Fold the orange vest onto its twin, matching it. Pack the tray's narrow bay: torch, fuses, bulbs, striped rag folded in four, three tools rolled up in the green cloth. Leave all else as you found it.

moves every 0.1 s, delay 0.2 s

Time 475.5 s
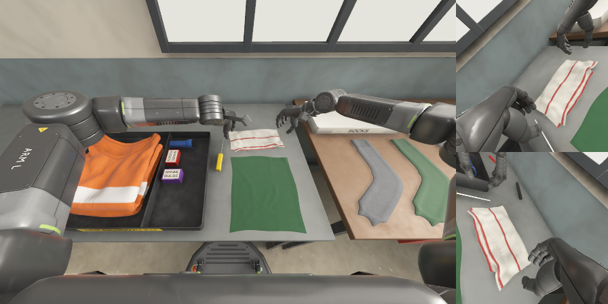C553 R563619378500600501436500577033t515523625i521571625m504571625r487572622l472574609e613546294 L500612365503600504466505406030t515476625i521431625m504431625r488431622l473429609e417550313 E500550

R500498499500482500500 L480492501502506499500e480493491
R500499499500482500500 L481492500502506499500
R500499500500481500500 L480492500502506499500
R500500500500482500500 L481494500502505499500
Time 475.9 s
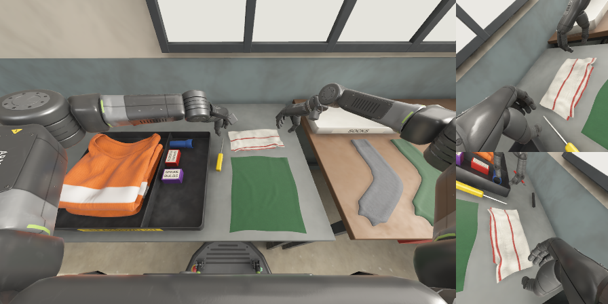C553 R564618378500600500419500559033t515523625i521571625m504571625r487572622l472574609e611550296 L492608366504600507458508410030t515476625i521431625m504431625r488431622l473429609e409548310 E500550

R499500499500482499500 L481494501501505499500
R500501499500482499500 L481494501501505499500
R500502499500482500500 L481494500501505499500
R500503500500482500500 L481495500502505499500
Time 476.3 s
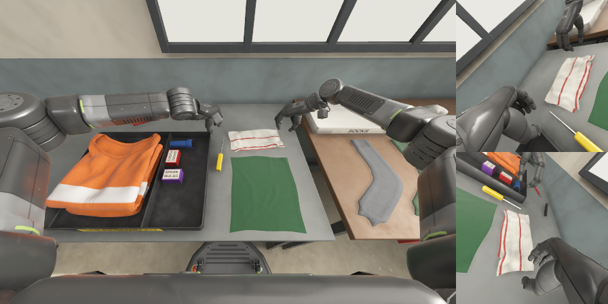C553 R564619379500600500407500536033t515523625i521571626m504571625r487572622l472574609e607554299 L485606366505599509452510413030t515476625i521431625m504431625r488431622l473429609e402547306 E500550

R500504500500483500500 L482496500502505499500
R500503500500485500500 L484497500501504500500
R500503499500487500500 L486498500500504500500
R500502499500490499500 L489498500
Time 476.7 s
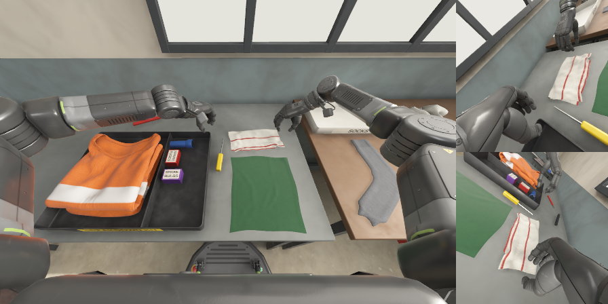C553 R565620379500600500401500513033t515523625i521571626m504571625r487572622l472574609e600557304 L478605367507599511446513417030t515476625i521431625m504431625r488431622l473429609e395546301 E500550

R500502499500493499500 L493499499501502499500
R500500499500496500500 L496499499
hold
hold
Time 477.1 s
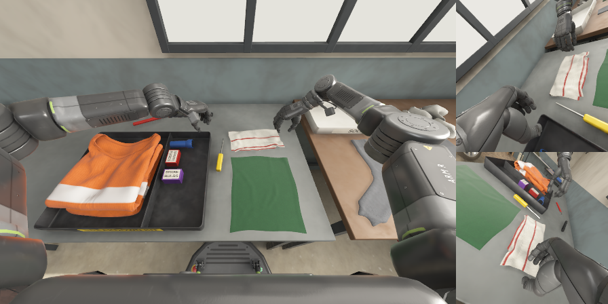C553 R565622379500600500400500500033t515523625i521571626m504571625r487572622l472574609e594559307 L474604367508599511443514419030t515476625i521431625m504431625r488431622l473429609e392546299 E500550

hold
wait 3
L501499499
hold
hold
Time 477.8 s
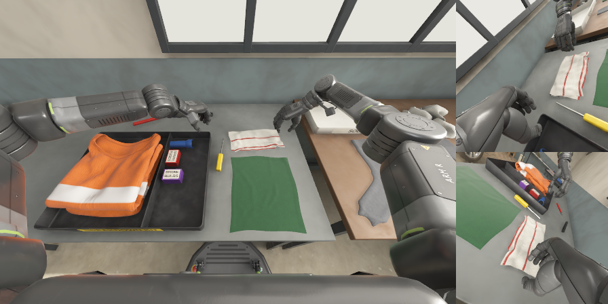C553 R565622379500600500400500500033t515523625i521571626m504571625r487572622l472574609e593559308 L474605367508599511443514419030t515476625i521431625m504431625r488431622l473429609e392546298 E500550

hold
R498501498501499501500t500501500i500499500r500498500l500498500
R496505498501498502500t500506499i500497500m500499500
R494509498500497504500t500502500i500498500
R492512498500495505500m500499500
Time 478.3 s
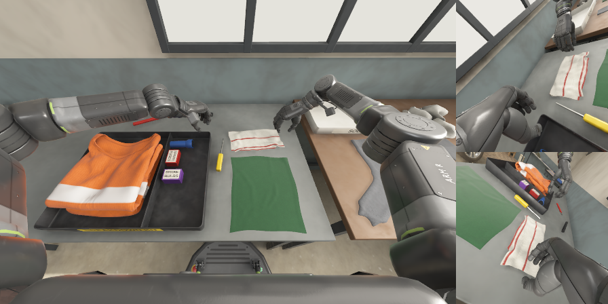C553 R564622379499600500400499499033t515523625i521571626m504571625r487571622l472573609e593560308 L474605367508599511443514419030t515476625i521431625m504431625r488431622l473429609e392546298 E500550

R493514498500495504500m500499500
R495514498500495503500
R497512498500496502500
R498509498
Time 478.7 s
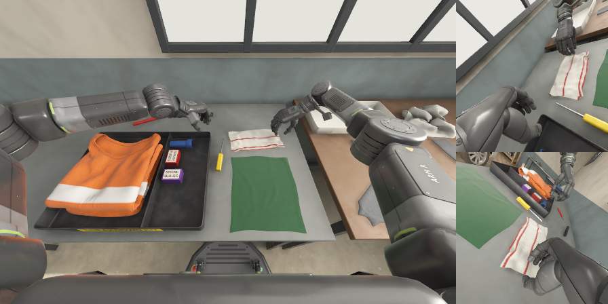C553 R562627379494600500400494493029t515525624i521569625m504570625r487570622l472572609e588564310 L474605367508599511443514419030t515476625i521431625m504431625r488431622l473429609e392546298 E500550

R499505497500499500500
R500501497
hold
hold
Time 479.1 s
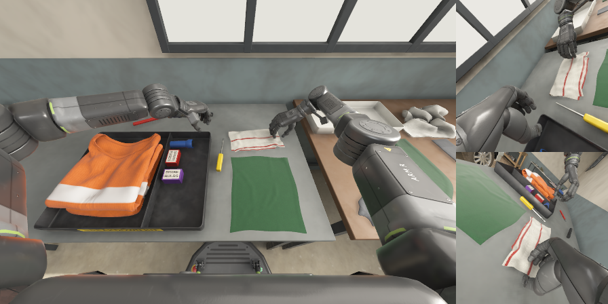C553 R561631378492600500401492490029t515525624i521569625m504569625r487570622l472572609e580567312 L474605367508599511443514419030t515476625i521431625m504431625r488431622l473429609e392546298 E500550

hold
hold
hold
R500498498
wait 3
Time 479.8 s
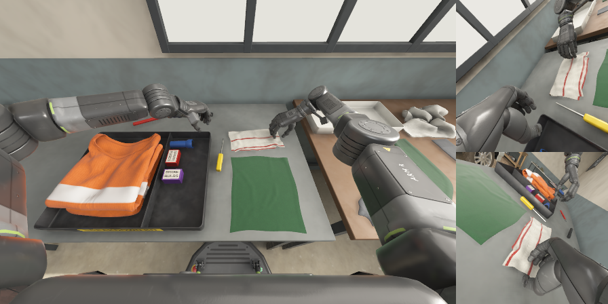C553 R561631379492600499401492490029t515525624i521569625m504569625r487570622l472572609e580567312 L474605367508599511443514419030t515476625i521431625m504431625r488431622l473429609e392546298 E500550

hold
R500501498
R499502498
R499502497
R499502498
R500502498
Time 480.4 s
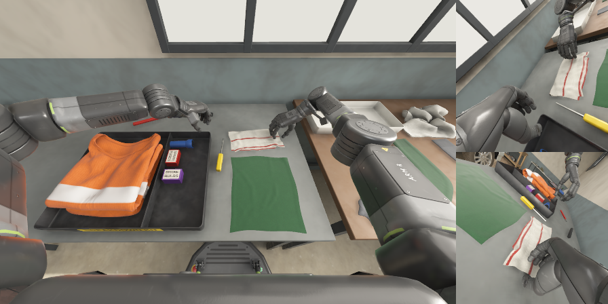C553 R561632378492600499401492490029t515525624i521569625m504569625r487570622l472572609e580567312 L474605367508599511443514419030t515476625i521431625m504431625r488431622l473429609e392546298 E500550

R499502498
R499502498
hold
hold
